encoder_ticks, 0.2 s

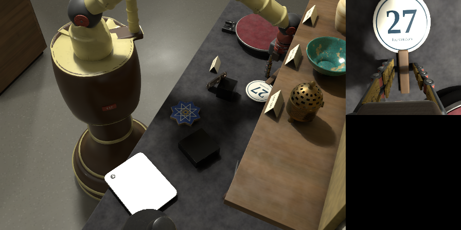R joints -67 50 20 55 0 55 128, 330 704 21, 0 0 -100, -88 -48 0, 46. Torso joints 252. Camera 1221 -54 1167, -58 20 -79, 33 94 -1
1286,2617,2271,2677,2048,2670,3508,46,252

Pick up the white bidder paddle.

1286,2617,2273,2679,2052,2668,3506,9,252
